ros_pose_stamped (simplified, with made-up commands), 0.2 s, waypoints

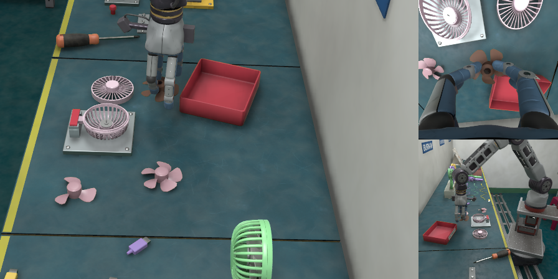R 696 -446 87, -1 0 -100, 97 26 -1, 17, tips 17 -18 145, 18 15 145, -18 49 146, -18 -59 147. Base. Camera -259 -864 839, 72 24 -65, 36 -93 6
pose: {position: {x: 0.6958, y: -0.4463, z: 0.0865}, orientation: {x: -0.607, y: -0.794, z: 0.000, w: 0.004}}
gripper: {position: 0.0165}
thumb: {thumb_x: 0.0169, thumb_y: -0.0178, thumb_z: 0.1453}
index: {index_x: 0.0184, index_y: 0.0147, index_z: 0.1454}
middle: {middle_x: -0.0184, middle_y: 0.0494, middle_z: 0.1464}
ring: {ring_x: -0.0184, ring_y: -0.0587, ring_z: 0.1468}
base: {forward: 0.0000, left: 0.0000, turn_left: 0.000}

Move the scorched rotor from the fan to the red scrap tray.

pose: {position: {x: 0.7371, y: -0.4761, z: 0.0835}, orientation: {x: -0.579, y: -0.815, z: 0.001, w: 0.000}}
gripper: {position: 0.0015}
thumb: {thumb_x: 0.0170, thumb_y: -0.0092, thumb_z: 0.1421}
index: {index_x: 0.0184, index_y: 0.0006, index_z: 0.1398}
middle: {middle_x: -0.0184, middle_y: 0.0497, middle_z: 0.1464}
ring: {ring_x: -0.0184, ring_y: -0.0590, ring_z: 0.1468}
base: {forward: 0.0001, left: 0.0000, turn_left: 0.000}
